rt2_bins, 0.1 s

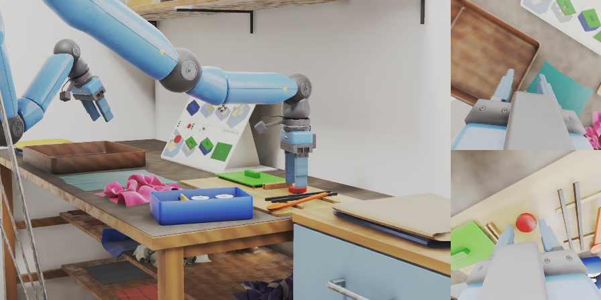R 694 -246 39, 0 0 -100, -32 -95 0, 55. L 479 402 165, 51 14 -85, 26 -97 0, 50. Base. Camera -428 -1612 344, 55 82 -13, 83 -56 -1

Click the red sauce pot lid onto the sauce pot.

0 128 128 127 128 128 128 107 128 128 128 128 128 128 118 128 128 128
